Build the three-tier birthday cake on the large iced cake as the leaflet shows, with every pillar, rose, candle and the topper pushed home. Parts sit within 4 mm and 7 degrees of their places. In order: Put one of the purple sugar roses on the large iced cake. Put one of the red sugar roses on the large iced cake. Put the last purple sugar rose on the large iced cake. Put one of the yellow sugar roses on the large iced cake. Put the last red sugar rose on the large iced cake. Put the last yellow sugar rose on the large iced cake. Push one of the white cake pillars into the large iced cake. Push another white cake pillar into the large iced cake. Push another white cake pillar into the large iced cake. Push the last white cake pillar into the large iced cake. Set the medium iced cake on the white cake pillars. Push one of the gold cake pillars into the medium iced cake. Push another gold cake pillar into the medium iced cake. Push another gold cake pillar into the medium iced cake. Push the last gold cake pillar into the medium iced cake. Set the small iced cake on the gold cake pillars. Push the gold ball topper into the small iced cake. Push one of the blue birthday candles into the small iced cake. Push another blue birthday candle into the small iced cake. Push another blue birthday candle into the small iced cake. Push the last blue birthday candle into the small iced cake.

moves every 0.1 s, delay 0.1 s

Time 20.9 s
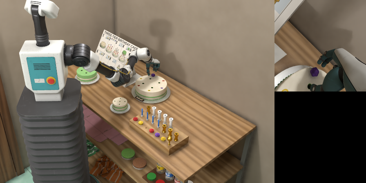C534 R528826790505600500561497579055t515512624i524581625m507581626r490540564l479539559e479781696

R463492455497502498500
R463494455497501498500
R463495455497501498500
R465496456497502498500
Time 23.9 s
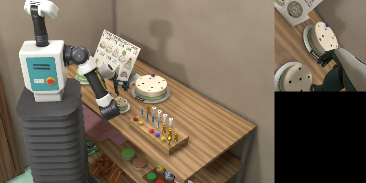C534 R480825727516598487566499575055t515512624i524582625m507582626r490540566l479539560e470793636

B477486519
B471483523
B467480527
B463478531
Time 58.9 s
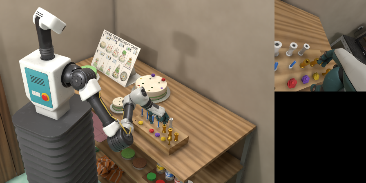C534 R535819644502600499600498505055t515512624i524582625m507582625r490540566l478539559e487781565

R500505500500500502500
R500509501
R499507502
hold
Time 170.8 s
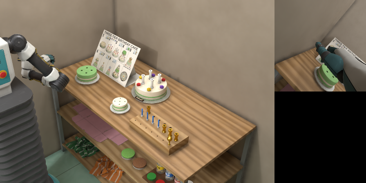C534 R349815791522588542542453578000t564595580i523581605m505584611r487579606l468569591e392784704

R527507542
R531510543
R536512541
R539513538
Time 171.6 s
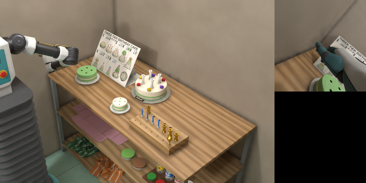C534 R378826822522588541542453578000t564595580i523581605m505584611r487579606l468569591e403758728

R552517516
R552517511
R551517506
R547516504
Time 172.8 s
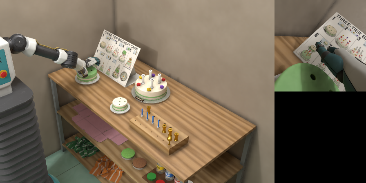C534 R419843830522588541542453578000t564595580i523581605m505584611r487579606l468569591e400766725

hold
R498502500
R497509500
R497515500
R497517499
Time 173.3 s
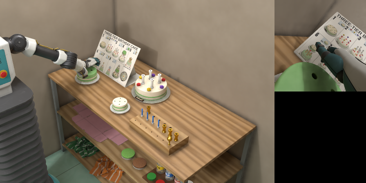C534 R419845830522588542542453578000t564595580i523581605m505584611r487579606l468569591e398768725

R494513496
R489506490500501500500
R482500483500502500500
R476498476500503500500
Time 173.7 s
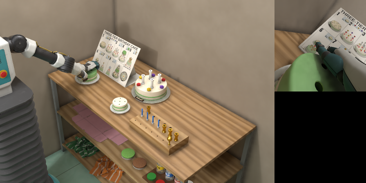C534 R417851828522588541542453577000t564595580i523581605m505584611r487579606l468569591e396773722

R471498472500503500500
R469498470500504499500
R468498470500504499500i500499499l501499500
R468498471500504500500i500498499
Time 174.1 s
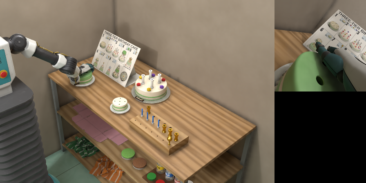C534 R406851816525588540546453575000t564595580i523581605m505584611r487579606l468569591e400772715

R470498474500503500500l500498499
R473498477499503500500
R478499482499503500500
R483499486
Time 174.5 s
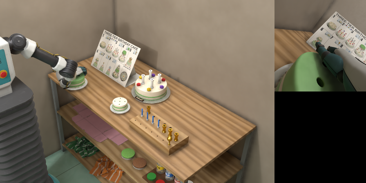C534 R396851807526588539549453573000t564595580i523580605m505584611r487579606l468568591e400774710

R488499491
Ri500499500
Rl501500500
hold
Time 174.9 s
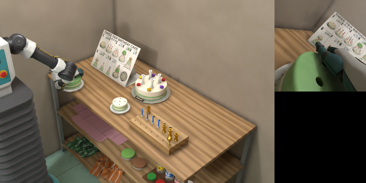C534 R392851803526589538550454573000t564595580i523580605m505584611r487579606l468568591e399776707

hold
Rl500500501
hold
R499498500i500501500
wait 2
R501494501
R502490502
R503483503
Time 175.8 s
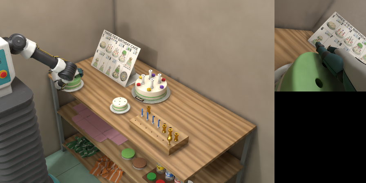C534 R392850803526589538550454573000t564595580i523581605m505584611r487579606l469568592e400775708

R501479503500500498500
R493478503495496494500
R483480503490492489500
R476485504485488483500
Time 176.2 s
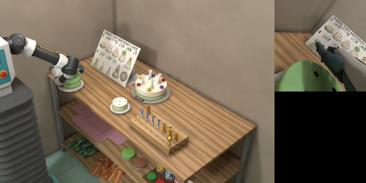C534 R392843804529589536545454576000t564595580i523581605m505584611r487579606l469568592e405766713

R473490503482486480500
R473494502481485479500
R474496501480484479500
R475498499480484479500
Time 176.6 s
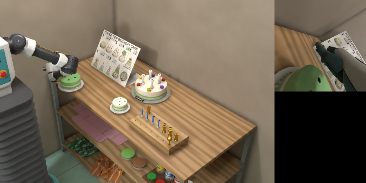C534 R382839804548585522518466592000t564595580i523581605m505584611r487579606l469568592e400772714

R476499497480484479500
R477499496481484479500
R479500495481484479500
R480501494481484479500
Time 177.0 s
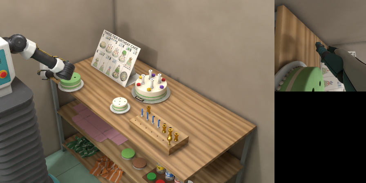C534 R374839803567573513490491599000t564595580i523581605m505584611r487579606l469568592e391783712

R482502492481484479500
R483502491480484479500
R485502489480484479500
R486503488481484479500
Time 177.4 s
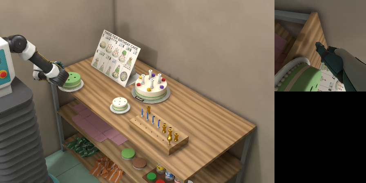C534 R368839800583554513471523593000t564595580i523581605m505584611r487579606l469568592e381791709

R487504486481484479500
R489504485481484479500
R490504484481484479500
R492504482481485479500
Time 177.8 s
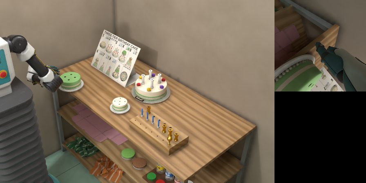C534 R364840795592535520464551578000t564595580i523581605m505584611r487579606l469568592e374796705

R493505481480485479500
R494505479480484479500
R496505478481484479500
R498506477481484479500
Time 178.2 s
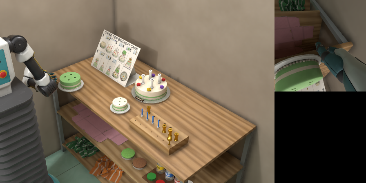C534 R361842787592512536470581550000t564595580i523581605m505584611r487579606l469568592e367801696

R499506476481485479500
R500507474480485479500
R501507474481485479500
R502509476483486481500
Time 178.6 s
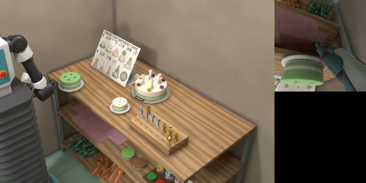C534 R361844778584498554489597521000t564595580i523581605m505584611r487579606l469568592e364802687

R502510480486488485500
R501507488492493491500
R500502496
hold
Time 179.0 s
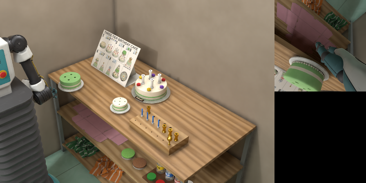C534 R362848772575493566505600505000t564595580i523581605m505584611r487579606l469568592e364801682

hold
hold
Rt502498501i500501502
Rt512478515i499506512m500503504r500501502l500501500
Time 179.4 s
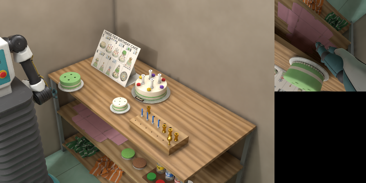C534 R362848772575493566505600505000t564595580i523581605m505584611r487579606l469568592e364801682

Rt506447534i499516519m500509509r500507508l500506506
Rt477420541i498523514m500515511r501518513l502518513
Rt442416528i499513507m500514509r501520512l503529511
Rt452444510r501516506l503526504
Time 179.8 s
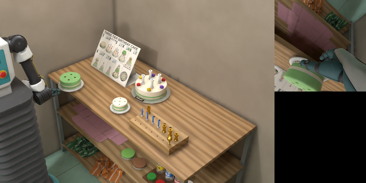C534 R362848772575493566505600505056t560530621i522603624m504597622r487593618l470583603e364801682

Rt469472498i500501500m500507502
Rt488490497r500504501
Rr500503500l501503499
Rr500502500
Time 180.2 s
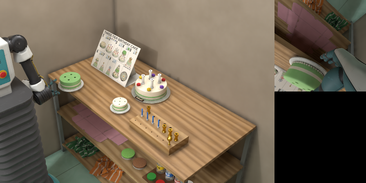C534 R362848772575493566505600505096t516488623i521604625m504606625r488606622l472601604e364801682

hold
hold
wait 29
R504499504499500500500t500510502i500495501m500495500r500494500l500497502
R509499509i500495501
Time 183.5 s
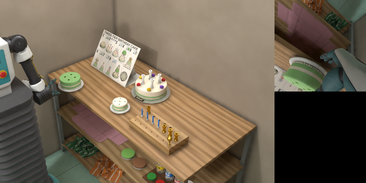C534 R362848772575493566505600505096t515488623i521604625m504606625r488606621l472604602e364801682

R512499512t500509501i500497500m500495500r500495500
R512500511t500505500i500502499m500495500r500494500l500497502
R511499510t500504500i500504498m500495500l500496502
R509499508t499504500i500504498m500495500r500495500
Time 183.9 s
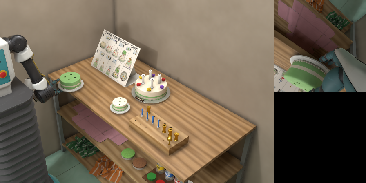C534 R367848776575493566505600504083t516499625i521595627m504599625r488598621l472600605e369800687

R507499507t499505500i500509498m500495500r500494500l500498501
R506499505t500504500m500495500r500494500l500498501
R504499504t500504500m500495500r500494500
R503499503t500504500m500495500r500495500l500497501
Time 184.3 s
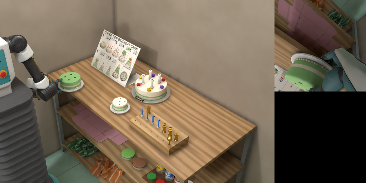C534 R371848779575493566505600505077t515504625i521601626m505593625r488590621l472597606e371799689

Rt500504500m499495500r500495500l500496501
Rt500499500m499495500r500495500l500498501
Rm500495500r500495500l500490502
Rm500495500r500495500
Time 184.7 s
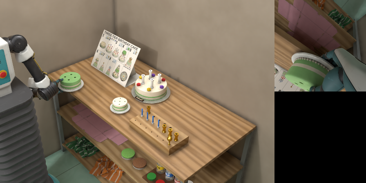C534 R371848779575493566505600504073t515506624i521602626m504586625r488584621l472593608e371799689

Rm500495500r500501500
Rt500501500m500499500r500506500l500501500
Rt501512500i500496501m500498500l500507499
Rt501523498i500490502m500495499
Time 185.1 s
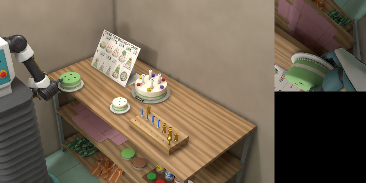C534 R371848779575494566505600504073t515505624i521602625m504584625r488585621l472584609e371799689

Rt502529496i500487502m500492498r500499500
Rt501525496m500490498r500497500
Rt502526496i500494500m501485498r500496500l500497501
Rt502525496i500494500m501485498r500496500l500496501
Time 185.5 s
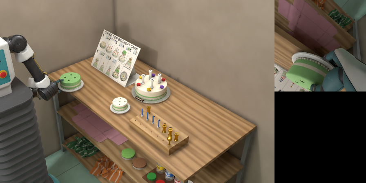C534 R371848779575493566505600504058t515514624i521589628m504584625r488587621l472590608e371799689

Rt502525495i500495499m500485498r500496500
R499497501500500499500r500496500
R499495501501501498500t501524495i500495498m500483497r500496500l500497500
R499492500503501498500t501523495i500495499m501480496r500495500l500496500
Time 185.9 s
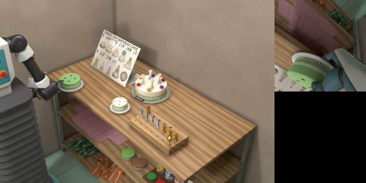C534 R371848780575493566505600504051t515518624i521585628m504583626r488584622l472587609e371799689

R499488500504500497500
R499483499503500497500t499521495i500493500m501479496
R499479500
R499480500t496520495r501496499
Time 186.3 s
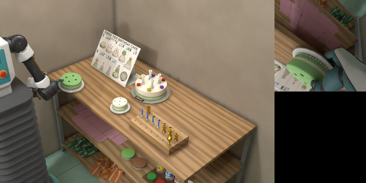C534 R371845780575490565508599507049t519520624i521586627m503583626r487582622l472582609e371799689

R499487501
Rt495521494r500496500
hold
Rt494521494
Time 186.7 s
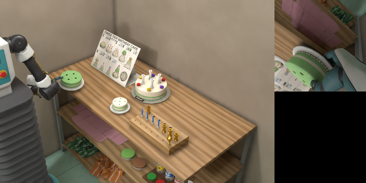C534 R371840780575489565508599507049t519520624i521586627m503582626r488580622l472582609e373798689

R499497499501500498500
R499496499499500496500t493520494m502480495r501497499
R499495499497500494500
R498493500496500492500
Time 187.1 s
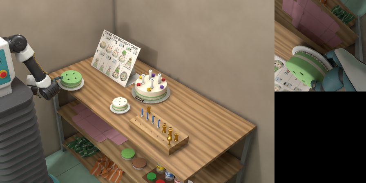C534 R371840779575489565509599507049t518520624i521586627m503582626r487581622l472582609e373798689

R498491501495500492500
R499490501495500492500
R499490500496500493500
hold
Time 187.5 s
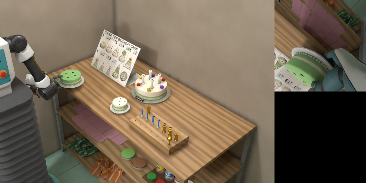C534 R371837780574487566519598499049t516519624i521585627m504582626r488581621l472582609e371799691

hold
hold
R499488503501497498500
R498478506501494498500
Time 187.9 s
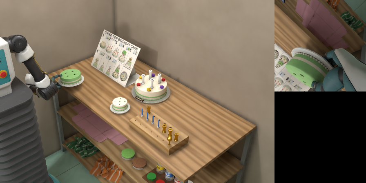C534 R371837780573486566521598497049t516519624i521585627m504582626r488581621l472582609e372799690

R498467512501490499500
R497464516501487500500t495522495
R497462519501485499500
R496464519500484499500
